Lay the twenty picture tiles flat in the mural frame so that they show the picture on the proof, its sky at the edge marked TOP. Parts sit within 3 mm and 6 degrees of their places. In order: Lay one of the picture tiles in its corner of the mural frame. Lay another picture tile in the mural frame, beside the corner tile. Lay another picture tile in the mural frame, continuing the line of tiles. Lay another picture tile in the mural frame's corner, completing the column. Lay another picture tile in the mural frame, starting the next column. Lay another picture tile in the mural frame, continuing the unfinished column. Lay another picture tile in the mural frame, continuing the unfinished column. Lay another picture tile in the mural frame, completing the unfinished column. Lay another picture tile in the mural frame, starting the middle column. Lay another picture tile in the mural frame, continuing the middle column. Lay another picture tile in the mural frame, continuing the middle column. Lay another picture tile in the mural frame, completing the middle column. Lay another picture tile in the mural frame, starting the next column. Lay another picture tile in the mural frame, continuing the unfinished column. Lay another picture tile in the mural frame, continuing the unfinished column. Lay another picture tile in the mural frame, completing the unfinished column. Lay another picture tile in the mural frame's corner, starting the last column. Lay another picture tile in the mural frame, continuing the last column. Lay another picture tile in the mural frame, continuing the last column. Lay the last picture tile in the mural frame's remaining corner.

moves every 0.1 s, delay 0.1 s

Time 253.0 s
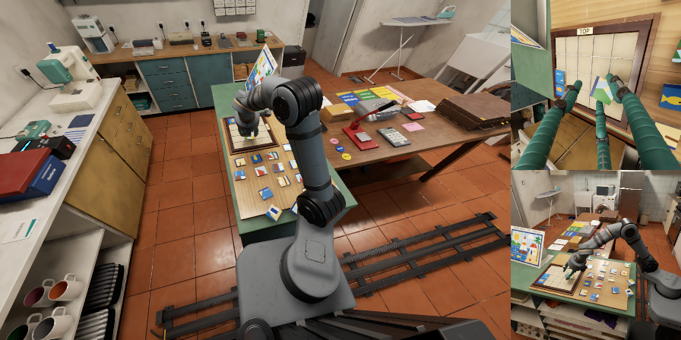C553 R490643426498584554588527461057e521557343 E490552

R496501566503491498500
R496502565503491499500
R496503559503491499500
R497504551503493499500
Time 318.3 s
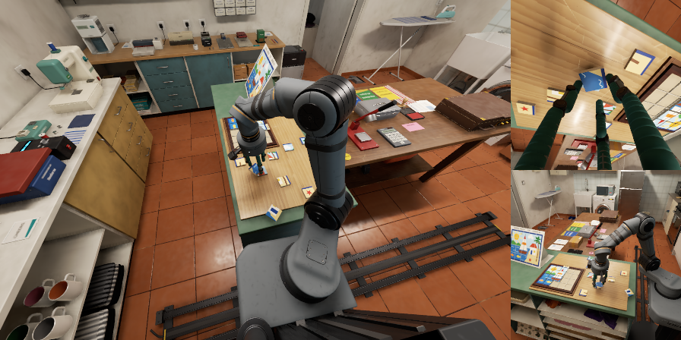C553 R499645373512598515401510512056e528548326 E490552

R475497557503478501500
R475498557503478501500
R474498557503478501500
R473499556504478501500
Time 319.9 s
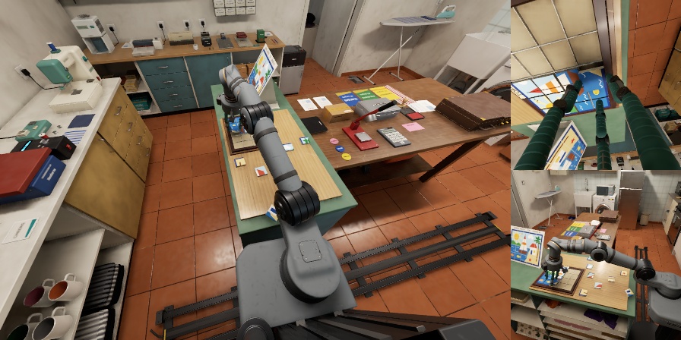C553 R469648438492596528428514432056e501583364 E490552

R499504500
R499508500500500499500
R500509500
R500506499500500500510
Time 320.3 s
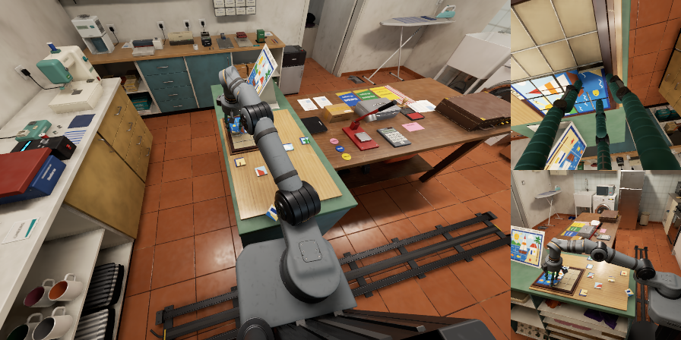C553 R468650437492596528428514432056e501584364 E490552

R501503500500500500508
hold
hold
R499499499500500500505
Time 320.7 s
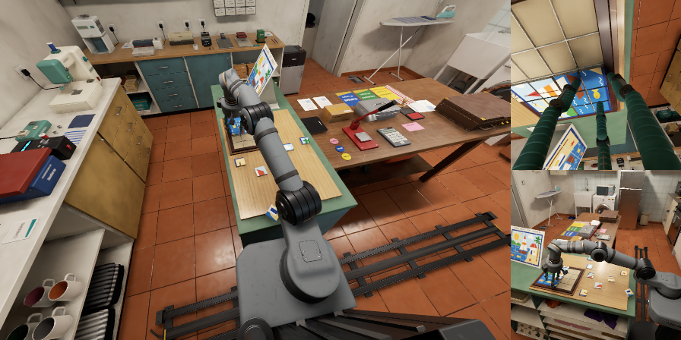C553 R469651438493596528428514432065e501584364 E490552

R499494499
R501489499500499500500
R506487498499496500500
R515489495498492499500
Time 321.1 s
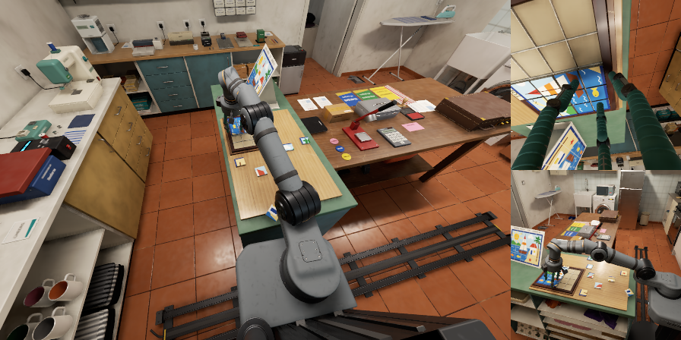C553 R469648437492596528429514431070e502583364 E490552

R528492488498484497500
R539494482497476497500
R548495478496471497500
R551497476496468497500
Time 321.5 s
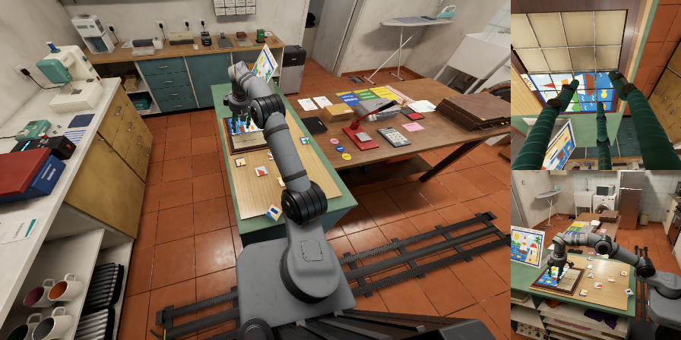C553 R482644432489597522451514414070e517572361 E490552

R551500475496467498500e546484490
R552501475496467498500e544490492
R553502475496467499500
R552503475497467500500
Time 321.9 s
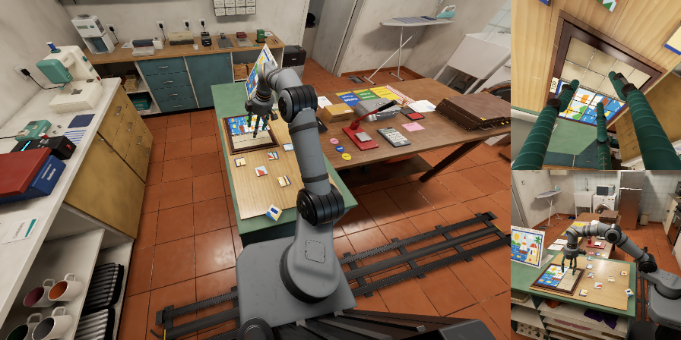C553 R504644422484598512498512401070e536565356 E490552

R552505475498467501500
R551506476498467502500
R546507478498470503500
R540508482499475503500
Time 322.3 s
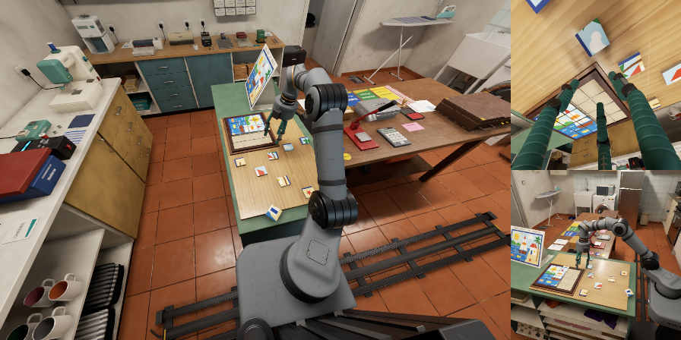C553 R527646412479598501545511412070e552563353 E490552

R528510487499482502500
R517511492499489501500
R507508497499495500500
hold
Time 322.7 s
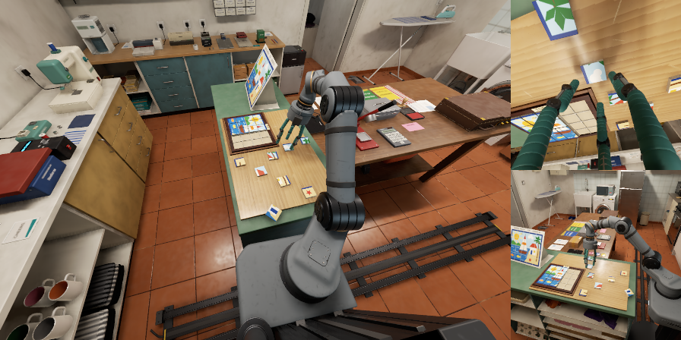C553 R537650407476597495564512425070e558565353 E490552

hold
hold
R500506500
R499511500
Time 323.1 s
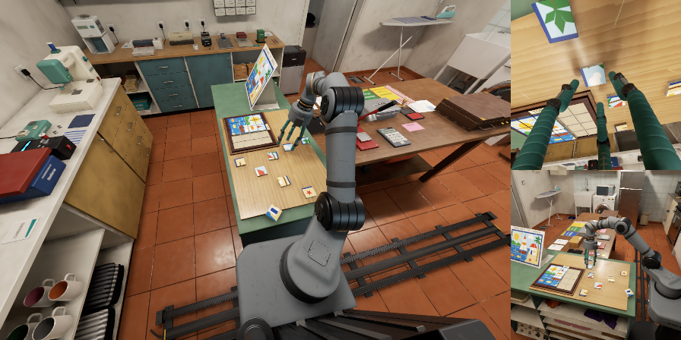C553 R538651407476597495565512425070e558565353 E490552

R499511500
R500507500500500500481
R500504499
hold
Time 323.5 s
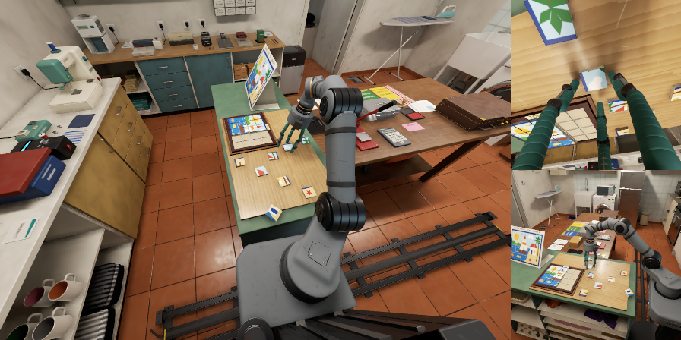C553 R538655407476597495565512425062e558566354 E490552

hold
hold
hold
R500498500
R500492500
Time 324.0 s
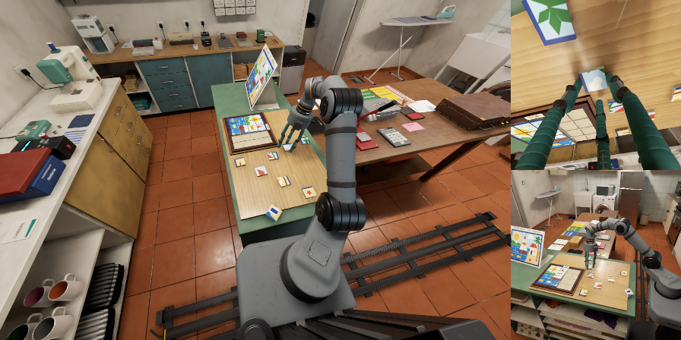C553 R538655407476597495565512425056e558566353 E490552

R499486501500501500500
R496486503500505499500
R493489507500510498500
R486492514499519497500
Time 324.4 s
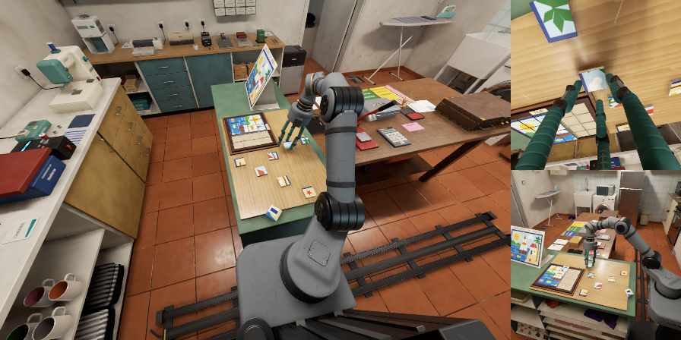C553 R536650408477597496561511421056e556564353 E490552

R479494521499528497500
R475495525500535496500
R474495527501538497500
R474496527501539498500
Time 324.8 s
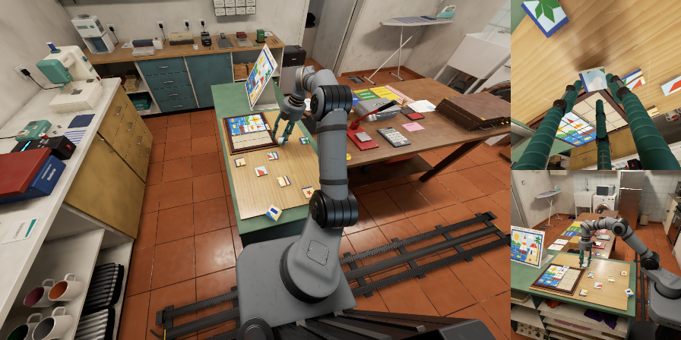C553 R527647416482598504521508403056e547565356 E490552

R476497526502539499500
R476499526503540500500
R477499525503539501500
R480500522504535502500
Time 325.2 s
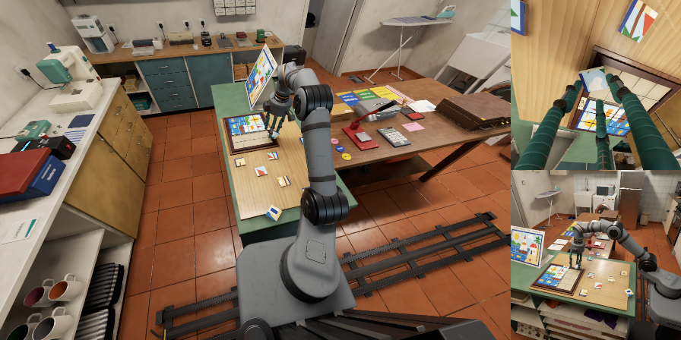C553 R517646428488598514464509407056e536568360 E490552

R483502519504530502500
R488504513503522502500
R493506508502513502500e496506502
R497504504501506501500
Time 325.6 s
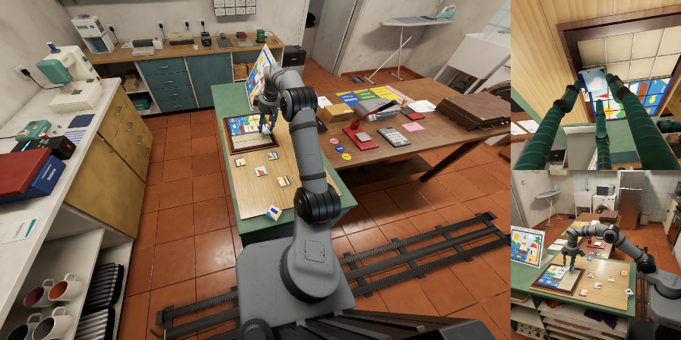C553 R510648434493597522431511429056e530570361 E490552

R500501501
hold
hold
R500503500
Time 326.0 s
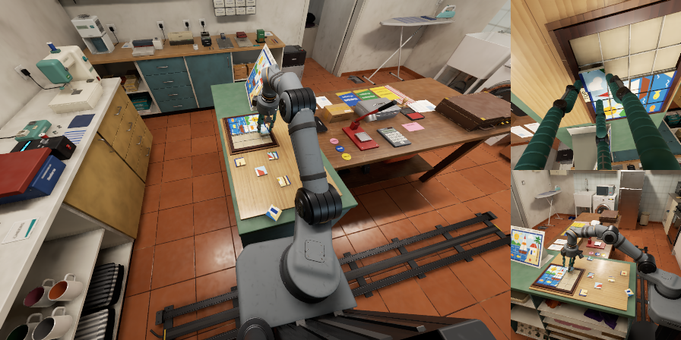C553 R509648435493597523428511431056e530571361 E490552

R501506501
R501507501500500501500
R500506500
R500504500
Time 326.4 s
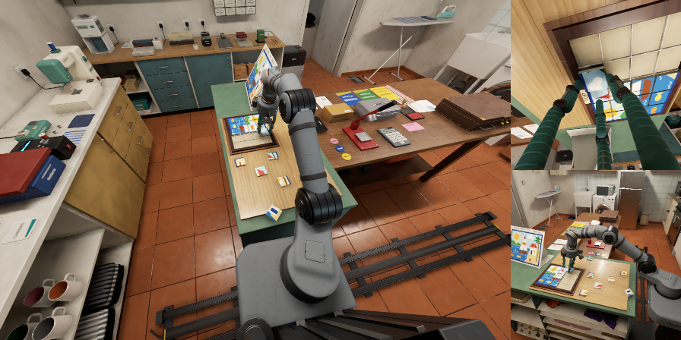C553 R510651435493597523428511431056e531571362 E490552

R499503500500500500510
R500502500500500500508
hold
hold
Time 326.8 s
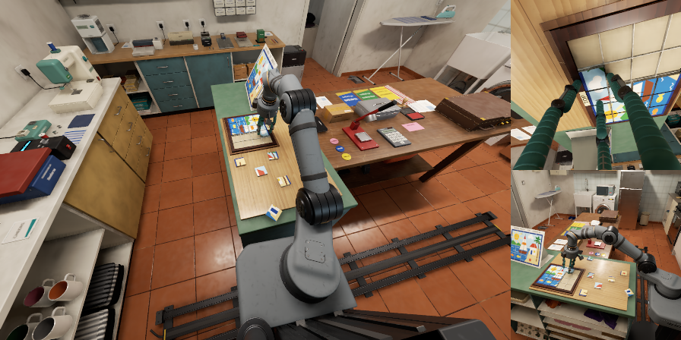C553 R510652435492597523428511431064e531572362 E490552

R500499500500500500505
R500494500
R500489499
R499487493
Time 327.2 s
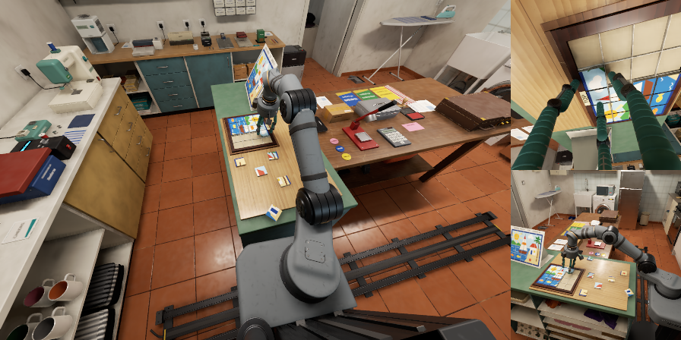C553 R510650435492597523428511431069e531571361 E490552

R498487484
R497490470500499499500
R496493457500498499500
R495495448500498500500
